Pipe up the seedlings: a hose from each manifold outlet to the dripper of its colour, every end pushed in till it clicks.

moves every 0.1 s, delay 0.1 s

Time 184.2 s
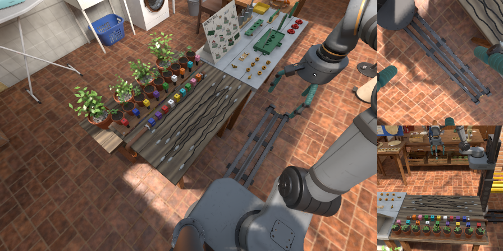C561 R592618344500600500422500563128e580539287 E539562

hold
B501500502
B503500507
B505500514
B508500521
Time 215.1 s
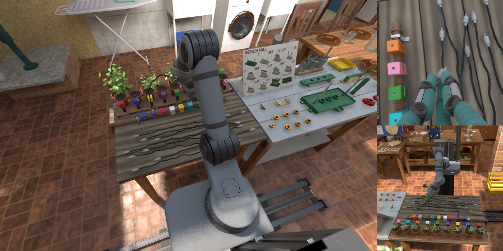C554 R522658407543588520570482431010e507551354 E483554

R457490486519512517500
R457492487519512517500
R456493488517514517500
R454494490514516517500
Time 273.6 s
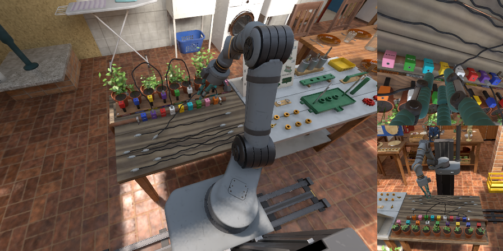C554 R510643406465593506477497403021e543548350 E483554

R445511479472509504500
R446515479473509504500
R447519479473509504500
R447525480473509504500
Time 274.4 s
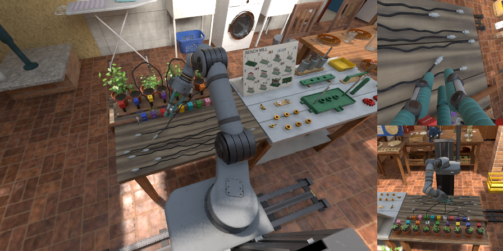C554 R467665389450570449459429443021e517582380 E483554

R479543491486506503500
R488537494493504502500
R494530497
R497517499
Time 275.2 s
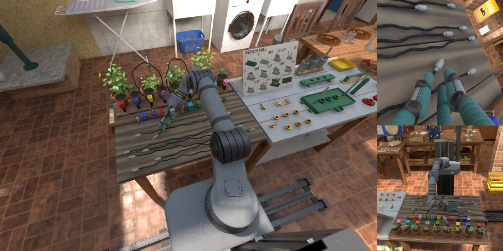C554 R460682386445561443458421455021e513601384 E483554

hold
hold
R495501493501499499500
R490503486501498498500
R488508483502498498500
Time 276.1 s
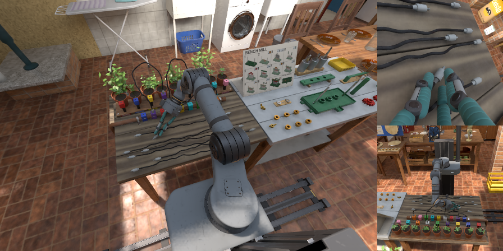C554 R455688379448564443457423453021e508599382 E483554

R497506496500500500492
R496504496
R496503496500500500480
R497503497
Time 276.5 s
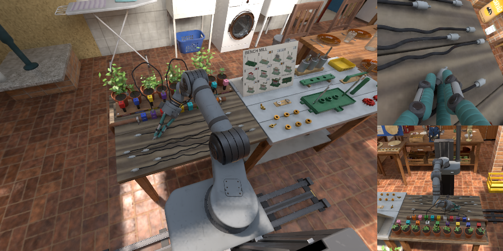C554 R453690378448564443457423453012e506600382 E483554

hold
R499502498
hold
hold
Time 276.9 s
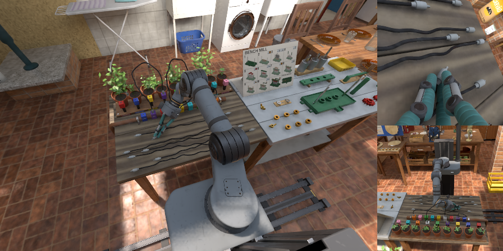C554 R453690377448564443457423453011e506600382 E483554

hold
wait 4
R500500499501499500500
R502488500502499500500
R506473502504498499500
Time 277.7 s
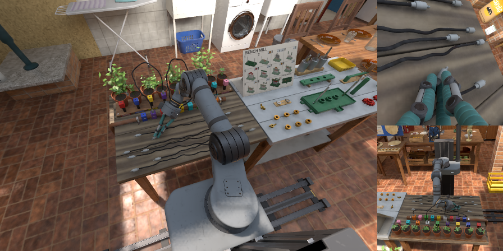C554 R453690377449564443458423452010e506598382 E483554

R517461507511496498500
R528456510518494498500
R538458514522493497500
R545463517525491496500
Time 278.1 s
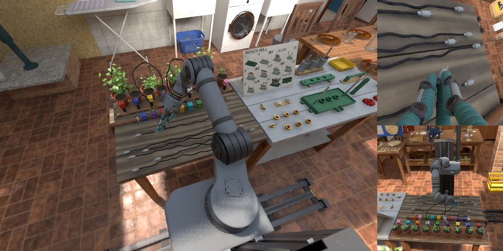C554 R462673380453576455459436435011e514572373 E483554

R548470519526490496500
R548475520526491496500
R548480520526491496500
R548483520526491496500
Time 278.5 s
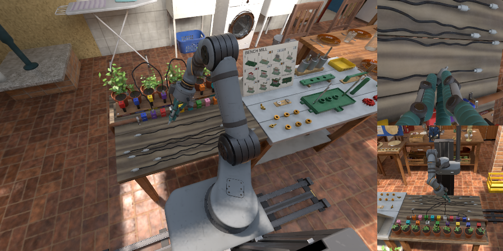C554 R480662387461590479465464413011e524557361 E483554

R547486521526491496500
R548488522526491495500
R548490524526491495500
R548491526525490494500
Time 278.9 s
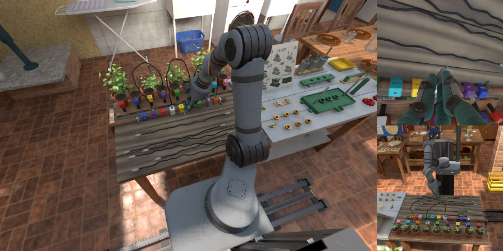C554 R503655398467593515479509403011e540545344 E483554

R548493528522488490500
R548495531521486487500
R544499539521486486500
R539503546520486487500
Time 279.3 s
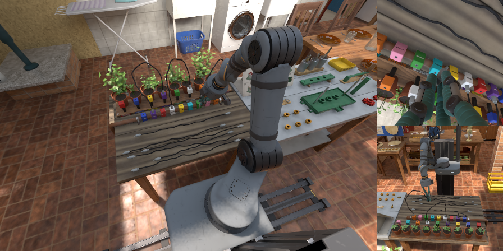C554 R523652410476588540501542409011e551547340 E483554

R524505554519487487500
R507506559517488489500
R491506560512493493500
R483505558506497497500
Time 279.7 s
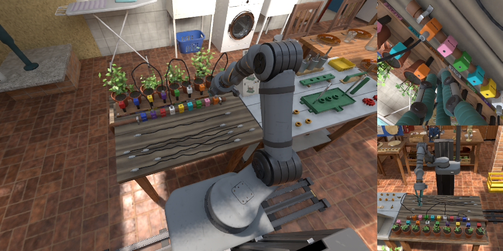C554 R532655431481580556524559423011e554556346 E483554

R482504553
R484503545
R487501534
R490500525
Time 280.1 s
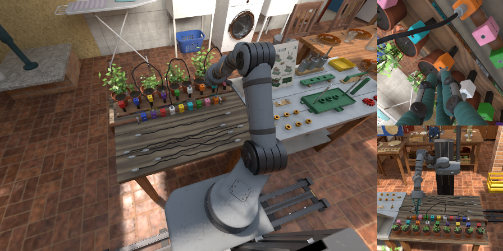C554 R526657454482578559528562427011e546564364 E483554

R494501514
hold
hold
hold
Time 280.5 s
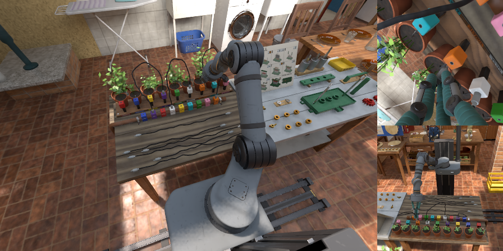C554 R524657460482578560528563427011e544566367 E483554

R499500500
hold
hold
hold
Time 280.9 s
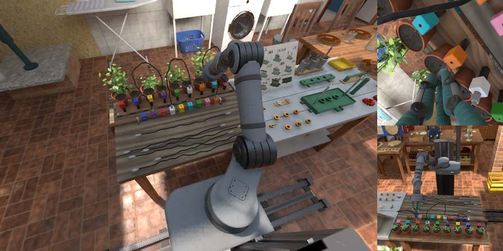C554 R524657460482578560527563427011e543566367 E483554

hold
hold
hold
hold
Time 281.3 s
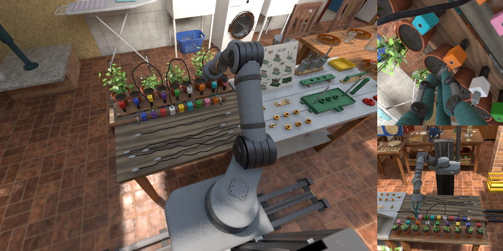C554 R524657460482578560527563427011e543566367 E483554

hold
hold
hold
R500502499500500501500
R501505499500500502500
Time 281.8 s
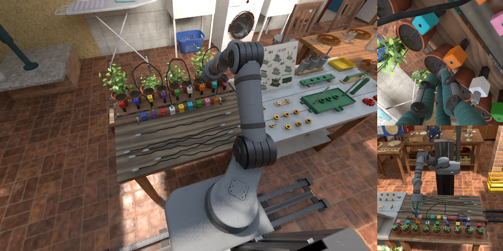C554 R523657460482578560527563427011e543566367 E483554

R501507499
R500507499
R498507501
R498506502
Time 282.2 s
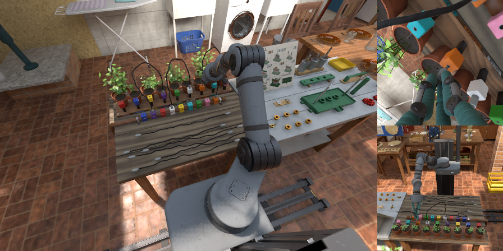C554 R523660459480578560526563427011e545569368 E483554

R499506501
R501505500
R501504499
hold
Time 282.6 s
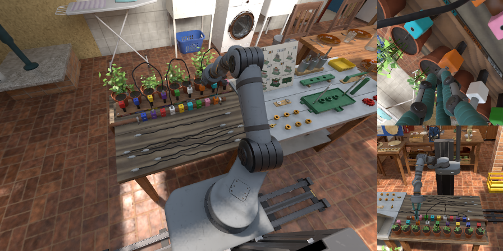C554 R523662460480577561526564428011e545571368 E483554

hold
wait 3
R500507499
R500511498
R501514498
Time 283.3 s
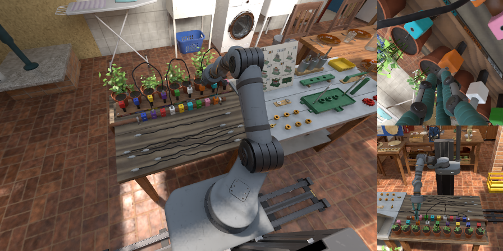C554 R523662460480577561526564428011e546572368 E483554

R501516498
R501519498498500500500
R501522498
R501525497
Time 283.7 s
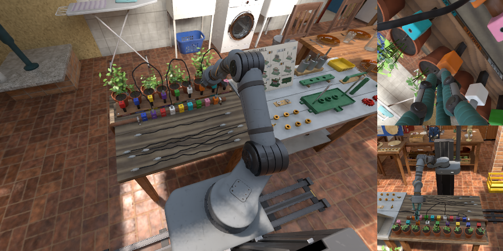C553 R523663461480575563526566429011e547575368 E483554

R501525497
R501526496
R501524497
R501514498
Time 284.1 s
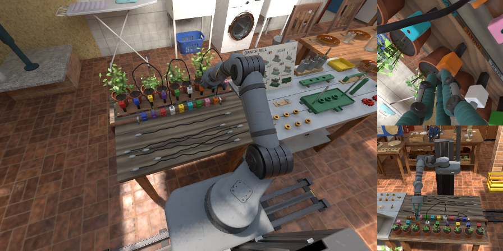C553 R523664461479574564526567431011e548576368 E483554

R501503499
R500501499
hold
hold
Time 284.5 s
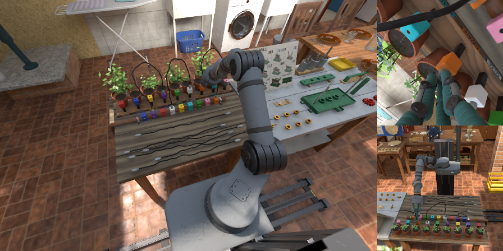C554 R523664459480577561526564427011e546572367 E483554

hold
hold
hold
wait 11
R500500500499500500516
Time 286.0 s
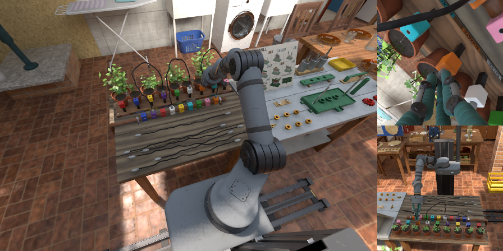C554 R523664460480577561526564428011e546573368 E483554

R500499500
R500497500
R501495498
R503489492
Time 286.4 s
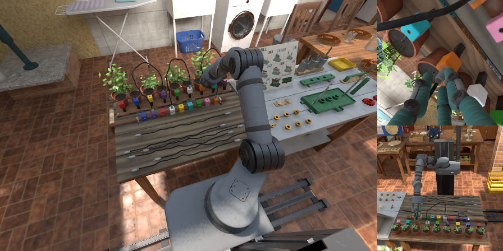C554 R523663460480577560526563427027e546572368 E483554

R505480484
R508469476
R511460469
R512455464e507458463
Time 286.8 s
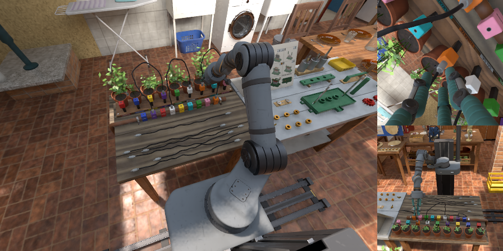C554 R527650450480577560526564427027e549560357 E483554

R513454460e507459457
R515463454e511466452
R518475449499499499494e513473452
R518491456495494492500e502481468
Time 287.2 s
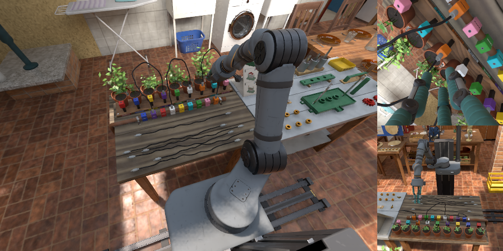C554 R532635433480577561526564428027e552547342 E483554

R516506467491489484500
R512517478488486479500
R511519484488485477500
R513519487488485476500
